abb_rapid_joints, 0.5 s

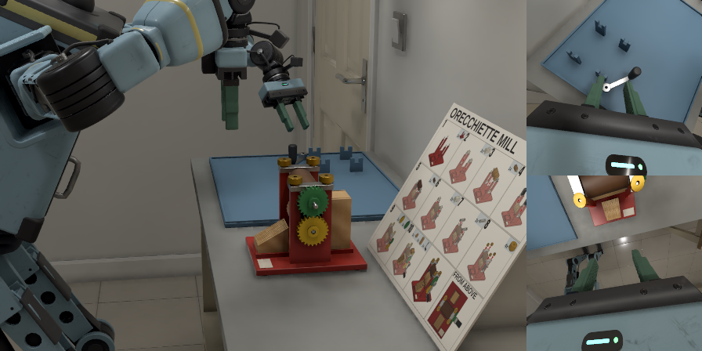R joints 137 76 -84 115 -73 112 43, 384 -396 254, 0 -1 -100, 1 -100 1, 61. L joints 115 54 -97 91 -63 46 -41, 600 212 98, 28 -62 -73, -91 -41 -1, 35. Torso joints 422. Base. Camera 279 -1715 543, 12 95 -28, 99 -12 -1
T_ROB_R: MoveAbsJ [136.8,75.8,-83.9,115.4,-72.7,112.4,42.5], vmax, fine, tool0;
T_ROB_R: g_MoveTo 61.0;
T_ROB_L: MoveAbsJ [114.6,53.6,-97.3,90.8,-63.5,46.0,-41.4], vmax, fine, tool0;
T_ROB_L: g_MoveTo 35.0;
Set_torso [422.0];
Set_base [0.0,0.0,0.0];

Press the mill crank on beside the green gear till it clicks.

T_ROB_R: MoveAbsJ [137.0,75.8,-83.8,115.3,-72.6,112.6,42.6], vmax, fine, tool0;
T_ROB_L: MoveAbsJ [112.8,54.4,-100.1,91.7,-66.2,38.3,-37.0], vmax, fine, tool0;
Set_torso [420.9];
